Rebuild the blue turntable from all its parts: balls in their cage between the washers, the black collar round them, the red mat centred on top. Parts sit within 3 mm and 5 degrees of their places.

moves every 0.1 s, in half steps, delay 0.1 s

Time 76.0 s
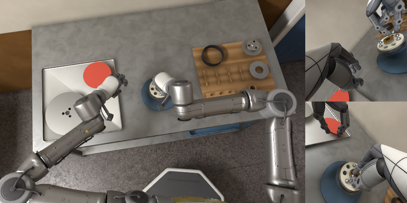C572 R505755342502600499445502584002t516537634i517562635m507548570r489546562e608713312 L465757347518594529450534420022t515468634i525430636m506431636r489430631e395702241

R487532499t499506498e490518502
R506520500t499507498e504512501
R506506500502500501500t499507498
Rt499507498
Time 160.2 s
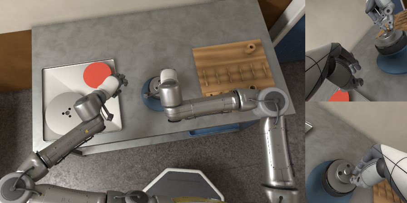C572 R514752348501600500505500600000t517540634i517562635m507549568r489546560e602705311 L466757347518594529450534420022t515468634i525430636m506431636r489430631e395702241

R503498497t500510497
Rt500510497
Rt500505498i501495498
R501500498t500499500i500499500
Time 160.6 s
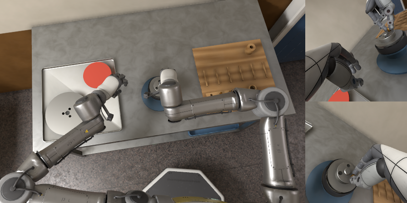C572 R514752348500600500505500600000t517540634i517562635m507549568r489546560e602705311 L466757347518594529450534420022t515468634i525430636m506431636r489430631e395702241

Ri500501500
hold
Rt500499500i500501500
Ri500501500
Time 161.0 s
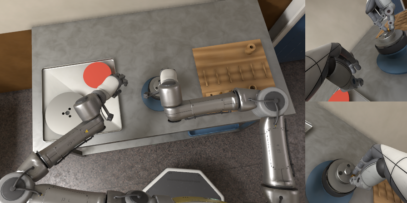C572 R514752348500600500505500600002t517538635i517563636m507549568r489546560e602705311 L466757347518594529450534420022t515468634i525430636m506431636r489430631e395702241

R503498497t499495500i499505500m500500501r500500501
Rt499492500i499508500m500500502r500498505
R503492497t499492500i499508500m500498507r500497507
R505480497500498500500m500499505r500497507
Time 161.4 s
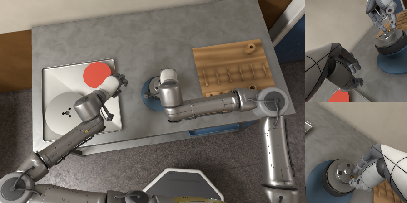C572 R514752348500600500505500600012t515531635i516570636m507548570r489544564e602705311 L466757347518594529450534420022t515468634i525430636m506431636r489430631e395702241

R521476497502492501500m500499507r500499506
R548484497502486501500m500500506r500500504e558494497
R575498499500478500500m500500506e587500494
R591510499497470500500m500500502r500500501
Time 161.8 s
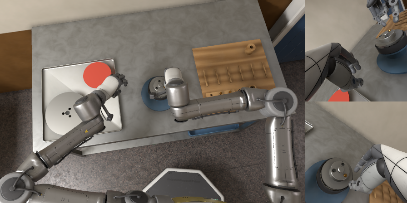C572 R522749347500600501495499600015t515529634i516573636m507547579r489543570e613704310 L465757347518594529450534420022t515468634i525430636m506431636r489430631e395702241

R594516499499466502500m500500502r500500501
R589518498500464500500
R585518497500464500500
R581518499500464500500
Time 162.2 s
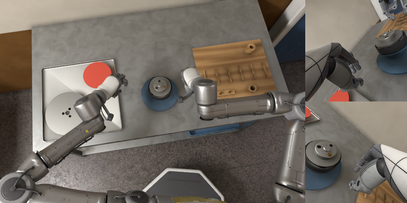C572 R539752347500600501473499596015t515529634i516573636m507547580r489543571e632708307 L466757347518594529450534420022t515468634i525430636m506431636r489430631e395702241

R581518499499464502500
R579518497497464500500
R579518497498464499500e583510453
R581518499500464500500e575506451
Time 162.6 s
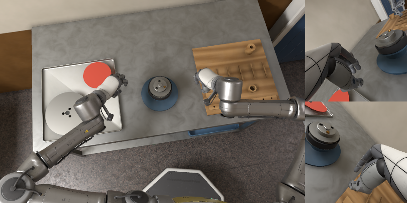C572 R557757347500600500446500584015t515529634i516573636m507547580r489543571e655713296 L466757347518594529450534420022t515468634i525430636m506431636r489430631e395702241

R584524498500464500500e571508448
R589530498499464502500
R586538498499468502500
R575546499500472500500
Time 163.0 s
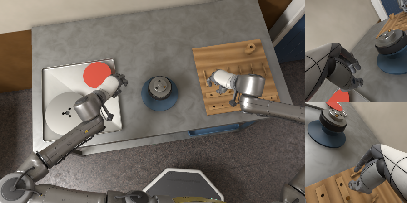C572 R574763347500600501426499568015t515529634i516573636m507547580r489543571e670715285 L466757347518594529450534420022t515468634i525430636m506431636r489430631e395702241

R555548498498480499500
R531544498498488499500
R513532498
R504516498
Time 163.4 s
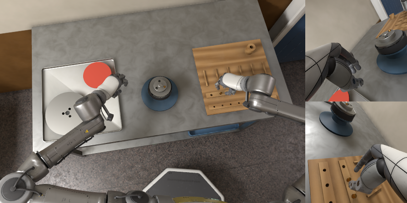C572 R582772347500600500420500560015t515529634i516573636m507547580r489543571e674718281 L466757347518594529450534420022t515468634i525430636m506431636r489430631e395702241

hold
hold
hold
R500510497t501504500i500496500
R500522497t501506500i500494500
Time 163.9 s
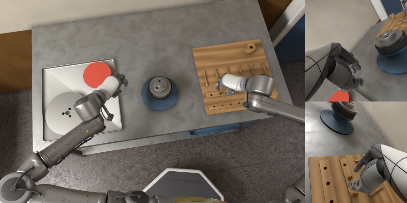C572 R582774347500600500420500560014t515530634i516572636m507547580r489543571e674720281 L466757347518594529450534420022t515468634i525430636m506431636r489430631e395702241

R501520498i500494500
R501510498t501505500i501494500
Rt501505500i501494500
Rt501505500i501494500
